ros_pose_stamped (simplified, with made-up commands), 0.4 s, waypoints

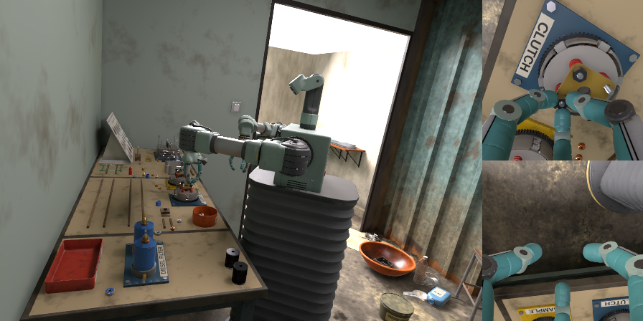R 350 -312 132, 0 0 -100, 5 100 0, 50, tips 0 -33 147, 28 17 146, -28 16 146. L 521 -66 95, 0 0 -100, -8 100 0, 10, tips 0 13 147, 12 -7 147, -11 -6 147. Base. Camera -29 1157 550, 24 -94 -24, -95 -28 13
right_pose: {position: {x: 0.3503, y: -0.3116, z: 0.1317}, orientation: {x: 0.026, y: 1.000, z: 0.002, w: 0.002}}
right_gripper: {position: 0.0497}
right_thumb: {thumb_x: 0.0000, thumb_y: -0.0330, thumb_z: 0.1467}
right_index: {index_x: 0.0284, index_y: 0.0165, index_z: 0.1465}
right_middle: {middle_x: -0.0283, middle_y: 0.0161, middle_z: 0.1463}
left_pose: {position: {x: 0.5207, y: -0.0656, z: 0.0949}, orientation: {x: -0.038, y: 0.999, z: 0.001, w: 0.002}}
left_gripper: {position: 0.0102}
left_thumb: {thumb_x: 0.0000, thumb_y: 0.0127, thumb_z: 0.1471}
left_index: {index_x: 0.0121, index_y: -0.0072, index_z: 0.1474}
left_middle: {middle_x: -0.0109, middle_y: -0.0064, middle_z: 0.1473}
base: {forward: 0.0000, left: 0.0000, turn_left: 0.000}

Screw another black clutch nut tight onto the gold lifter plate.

right_pose: {position: {x: 0.3506, y: -0.3119, z: 0.1315}, orientation: {x: 0.026, y: 1.000, z: 0.001, w: 0.001}}
right_gripper: {position: 0.0499}
right_thumb: {thumb_x: 0.0000, thumb_y: -0.0332, thumb_z: 0.1464}
right_index: {index_x: 0.0283, index_y: 0.0163, index_z: 0.1464}
right_middle: {middle_x: -0.0286, middle_y: 0.0161, middle_z: 0.1463}
left_pose: {position: {x: 0.5207, y: -0.0655, z: 0.0942}, orientation: {x: -0.036, y: 0.999, z: 0.001, w: 0.002}}
left_gripper: {position: 0.0043}
left_thumb: {thumb_x: 0.0000, thumb_y: -0.0059, thumb_z: 0.1368}
left_index: {index_x: -0.0107, index_y: 0.0060, index_z: 0.1317}
left_middle: {middle_x: 0.0110, middle_y: 0.0061, middle_z: 0.1316}
base: {forward: 0.0000, left: -0.0001, turn_left: 0.000}
